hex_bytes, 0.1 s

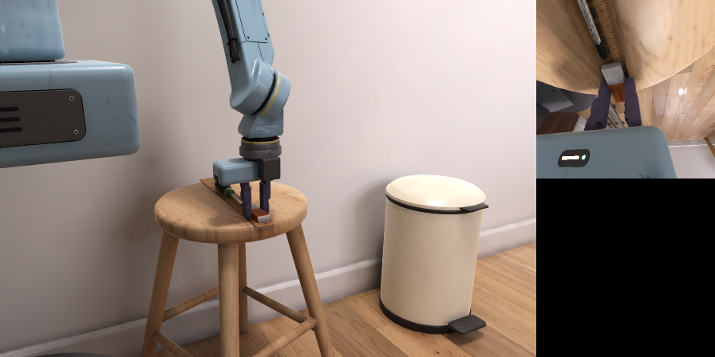R -15 255 711, 0 100 1, 90 0 44, 21. Base. Camera 722, 0 28 96, 100 1 0

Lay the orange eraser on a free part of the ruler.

800800800800800800846800800800
